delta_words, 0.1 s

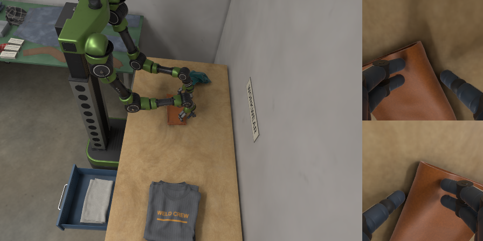R 193 1593 1122, -16 98 -9, -85 -18 -50, 44, tips 0 -31 145, 12 30 146, -12 30 146. L 185 1592 1324, -17 98 8, 88 18 -44, 44, tips 0 31 145, 12 -30 146, -12 -30 146. Base. Camera 2432, 8 82 57, 99 -10 0

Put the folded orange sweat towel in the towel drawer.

R left 1 down 9 tipaway 0 close 1t500500500i500500500m500500500 L down 9 open 1t500501500i500499500m500499501 B500500500
